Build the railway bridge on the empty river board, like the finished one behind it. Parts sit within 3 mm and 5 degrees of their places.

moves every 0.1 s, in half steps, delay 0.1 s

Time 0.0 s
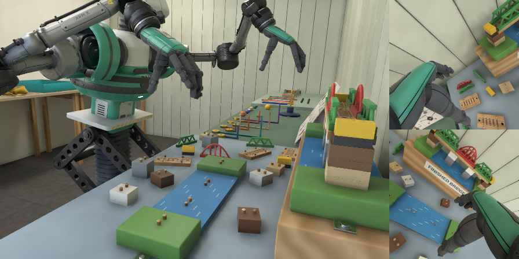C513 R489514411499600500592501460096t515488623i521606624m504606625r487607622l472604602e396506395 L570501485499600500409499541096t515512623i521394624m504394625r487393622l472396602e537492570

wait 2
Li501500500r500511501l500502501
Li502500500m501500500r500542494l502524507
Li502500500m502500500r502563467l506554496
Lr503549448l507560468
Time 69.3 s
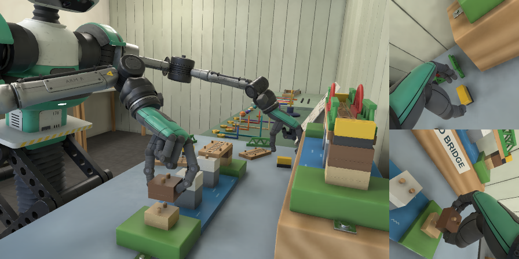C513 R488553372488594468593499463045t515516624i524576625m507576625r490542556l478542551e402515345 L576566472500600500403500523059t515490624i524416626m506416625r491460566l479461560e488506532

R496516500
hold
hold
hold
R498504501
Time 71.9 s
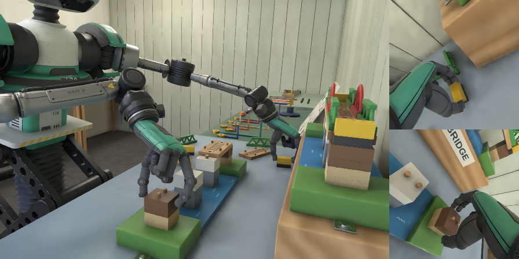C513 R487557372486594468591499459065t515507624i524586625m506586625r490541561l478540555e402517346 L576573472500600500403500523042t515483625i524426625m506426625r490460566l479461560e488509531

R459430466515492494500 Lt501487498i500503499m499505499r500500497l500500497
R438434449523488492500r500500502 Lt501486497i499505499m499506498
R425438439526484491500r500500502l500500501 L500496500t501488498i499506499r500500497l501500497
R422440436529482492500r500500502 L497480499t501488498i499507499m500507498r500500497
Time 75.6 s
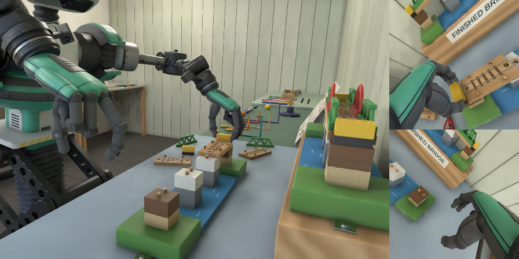C513 R462530352500600500598500478065t516506624i524587625m506586625r490541565l479539560e355494339 L524550456500600498409501541040t515482624i524426625m506426625r490457556l478458551e481500550

Lt500501500i500498500m500499500
Lt500501500i500498500m500498500
Lt500502500i500497500m500497500
Lt500505500i500494500m500494500r500501501l500501501
Lt500507500i500493500m500492500r500501502
L499496503r500502506l501502505
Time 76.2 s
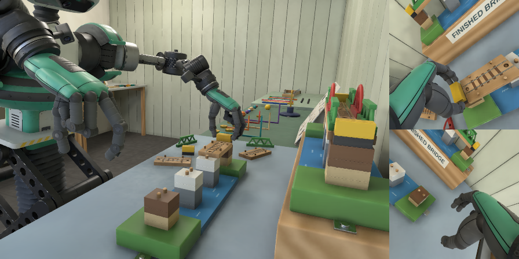C513 R462530352500600500598500478065t516506624i524587625m506586625r490541565l479539560e355494339 L524550456500600498409500541048t515485624i524422625m506422626r490457556l478458551e481500550

L499476507i500497500r500501504l501501503
L496458517500502500500t500495500i500503500m500504500r500502508l501501507
L491460545502508499500t500489500i500509500m500510500
L485476574502512499500t500488500i500512500m500512500
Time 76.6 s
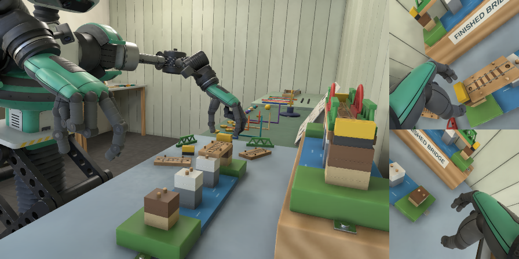C513 R462530352500600500598500478065t516506624i524587625m506586625r490541565l479539560e355494339 L523546458500600498409500542057t515489625i524417625m506417626r490459562l479460556e480499552

L477498591500512500500t500489500i500512500m500512500
L468514595501512502500t500497499i500502499m500502499
L463526595501514502500t500501500i500502500m500502500
L461532591500512500500t500501500
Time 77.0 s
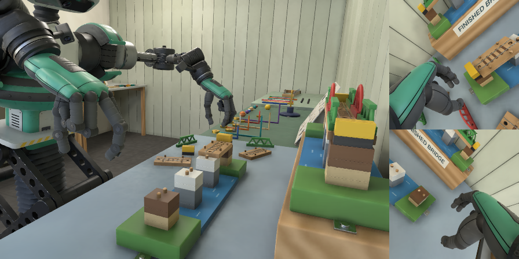C513 R462530352500600500598500478065t516506624i524587625m506586625r490541565l479539560e355494339 L518544476500600499413501550031t515476624i524430625m506430625r490460566l479460560e466496567

L459534590500512500500t500496499i500503500m500504499r500500499l500500499
L459534590501512502500t500498500i500502500m500502500r499500500l500501500
L459534590501512502500t500498500m500501500e401478533
L459534590501512502500t501495499i500503499m500503499r500499499l500500499
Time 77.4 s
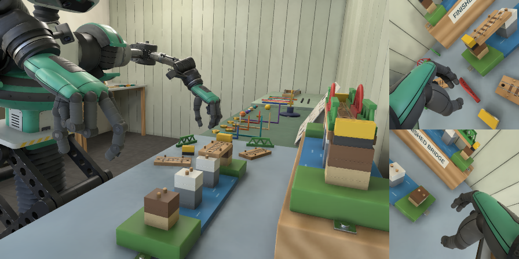C513 R462530352500600500598500478065t516506624i524587625m506586625r490541565l479539560e355494339 L510551495500600499418501557028t515475624i524432625m506432625r490460566l479461559e445490580

L461534589500512500500t501500500i500501500m500501500r500499500l501500500
L459534590502512499500t500496500i500502500m500502500r500500499l500500499
L459534590503512501500t499501501i500499501m500499501r500500501l500500501e420472502
L461532585501510502500i500499500e429484498
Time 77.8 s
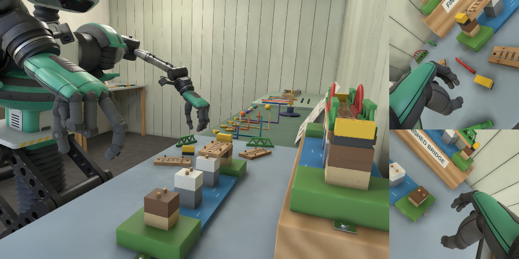C513 R462530352500600500598500478065t516506624i524587625m506586625r490541565l479539560e355494339 L501558514501600499423501564024t516473624i524434625m506434625r490460565l479461559e424484583

L471526568500508500500
L479518546502508499500t500501500m500499500
L491508524
L497502508
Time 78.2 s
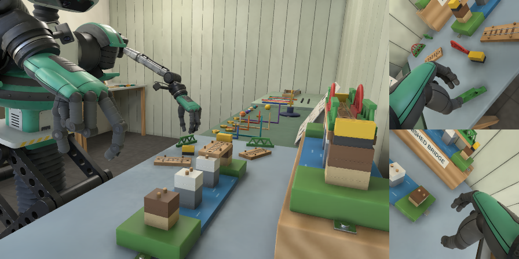C513 R461530352500600500598500478065t516506624i524587625m506586625r490541565l479539560e355493339 L495564528501600499428501569026t515474624i524433625m506433626r490460566l478461560e412481583

R500500500 L500500500501500502500
hold
hold
L501512497t500497500i500502500m500503500
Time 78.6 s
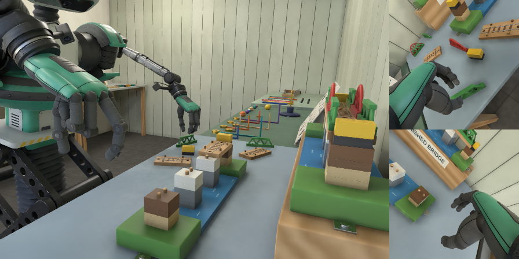C513 R462530352500600500598500478065t516506624i524587625m506586625r490541565l479539560e355493339 L494564529500600500428500569026t515474624i524433625m507433625r490460566l478461560e412481583

L499522494t500495500i500504500m500505500
L499526494i500504500
L499522498t500497499i500501500m500502499
L500514500t501493498i499503499m500504498r500500498l501500498
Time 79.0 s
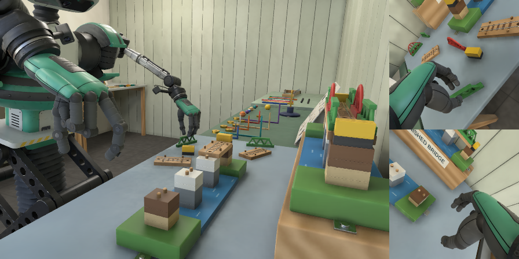C513 R462530352500600500598500478065t516506624i524587625m506586625r490541565l479539560e355493339 L494568528500600500428500569019t515470624i524436625m506437625r490460566l478461560e414482583

L500506500t500496500i500504500m500505500r500500499l501500500
Lt500499501m500503501r500500501
Lt500499501i500503501m500503501r500500501l500500501
Lt500497500i500504500m500505500
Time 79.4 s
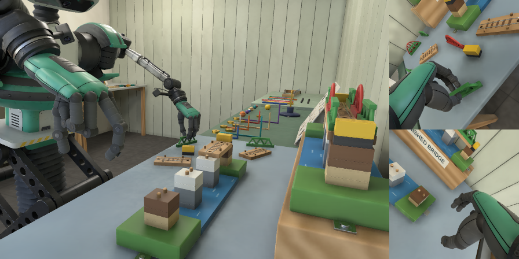C513 R462530352500600500598500478065t516506624i524587625m506586625r490541565l479539560e355493339 L494570528500600500428500569010t515466624i524440625m506441625r490460566l479461559e416482583

Lt500496500i500505500m500505500
Lt500501500i500506500m500501500
Lt500498499i500501499m500502499
Lt500492497i499502498m499504498r500500498l500500499
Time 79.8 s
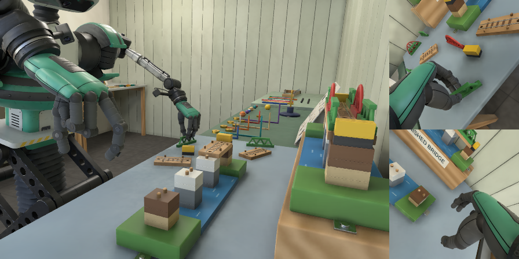C513 R462530352500600500598500478065t516506624i524587625m506586625r490541565l479539560e355493339 L494570528500600500428500569007t515466625i524444626m507444626r490460566l479461560e415482583

L500498500t501486496i499502498m499506497r500500497l501500497
L501482497498500501500t501486495i499505498m499506497r500500497
L505464491t501487496r500500497l501500497
L515454469500498500500r500500497
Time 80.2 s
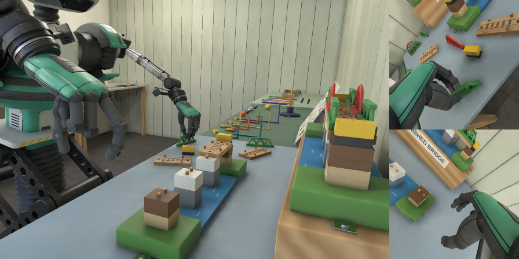C513 R462530352500600500598500478065t516506624i524587625m506586625r490541565l479539560e355493339 L494568528500600500428500569005t515464624i524443625m506445625r490460564l479461557e415482583

L524450446500494500500i499506498m500507497r500500497l500500498
L531452425500492500500r500500497l500500498e547514503
L537454416500492500500
L539454411500490500500r500499497l500499498
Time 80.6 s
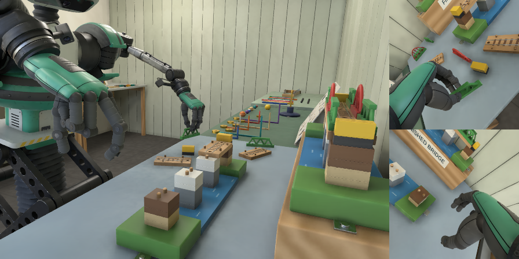C513 R462530352500600500598500478065t516506624i524587625m506586625r490541565l479539560e355493339 L499559518499600500426500567004t515463624i524444625m506445626r490460560l479461555e420482583

L537452410499490498500
L537452410499490498500
L538454411500490500500r500499499l500499498
L538456411498490501500
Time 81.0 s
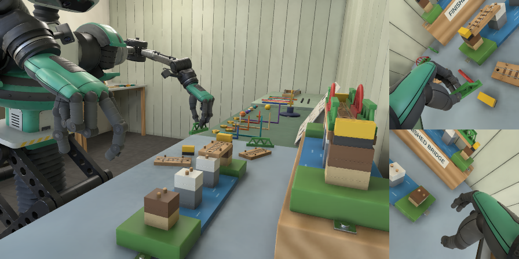C513 R462530352500600499598500478065t516506624i524587625m506586625r490541565l479539560e355493339 L507549499500600500421500562004t515464624i524444625m506445626r490459558l479460553e439488581

L538456411499490498500
L534458409499490498500r499499499l500499499
L531462406499490498500
L525470404500490500500
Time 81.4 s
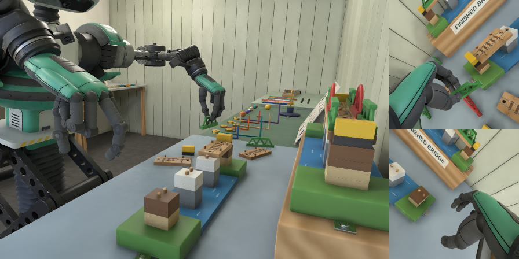C513 R462530352500600499598500478065t516506624i524587625m506586625r490541565l479539560e355493339 L515540480500600500417500556004t515464624i524444625m506445626r490458557l478459551e460494572

L521478399500490500500
L516484397499488498500e579508406
L511494397499488498500e568504402
L508502398501488497500e559506400
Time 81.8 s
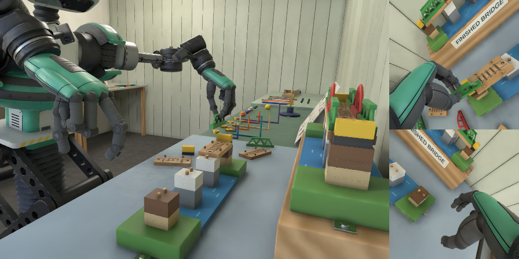C513 R462530352500600499598500478065t516506624i524587625m506586625r490541565l479539560e355494339 L520535459499600500413500549004t515464624i524444625m506445626r490458556l478458550e479497554

L506512404499488498500e545508404
L504522429499490498500
L501526458
L499520483
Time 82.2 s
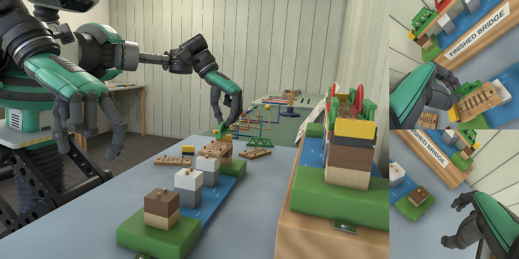C513 R462530352500600500598500478065t516506624i524587625m506586625r490541565l479539560e355493339 L522537440500600500409500541004t515464624i524444625m506445626r490458556l478458550e489499534

hold
L501500502
hold
hold
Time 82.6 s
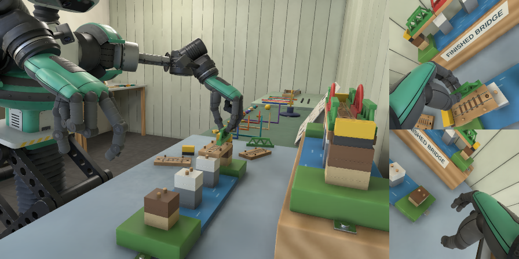C513 R462530352500600500598500478065t516506624i524587625m506586625r490541565l479539560e355493339 L522540438500600500409500541004t515464624i524444625m506445626r490458556l478458550e489500532

hold
L498508501503506497500
L496516502504510494500
L496516502505508496500
L498510501
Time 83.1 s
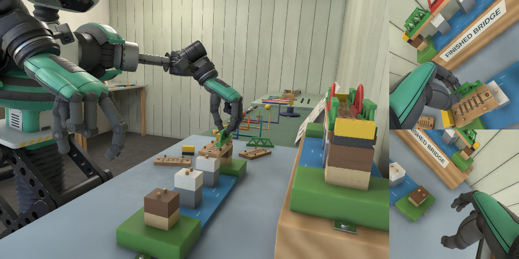C513 R462530352500600500598500478065t516506624i524587625m506586625r490541565l479539560e355493339 L522542438503600501410502544004t515464624i524444625m506445626r490458556l478458550e489500533

L500508500
L500510500
L500510500
L500508500
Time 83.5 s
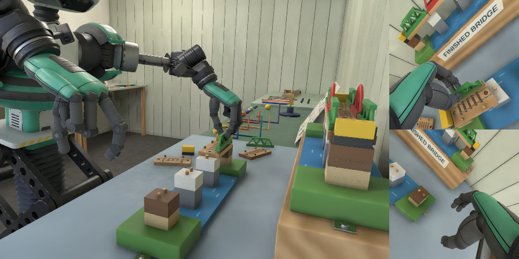C513 R462530352500600500598500478065t516506624i524587625m506586625r490541565l479539560e355493339 L522544438503600503411502545004t515464624i524444625m506445626r490458556l478458550e489501533

L500506500
hold
hold
L500500500t501491497i499504499m500505497r500499500
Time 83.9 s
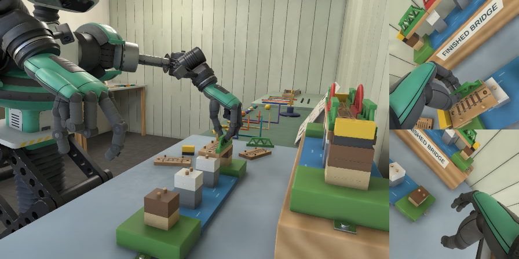C513 R462530352500600500598500478065t516506624i524587625m506586625r490541565l479539560e355493339 L522545438503600502411502545004t515464624i524444625m506445626r490458556l478458550e489502533

L500498500t500497499i500501499m500502499r500499500
Lt500501500i500499500m500499500r500501500
Lt500501500i500499500m500499500r500501500
L498498501t500502500i500498500m500498500
Lt500502500i500497500m500498500
Lt500505500i500494500m500493500r500500501l500501501
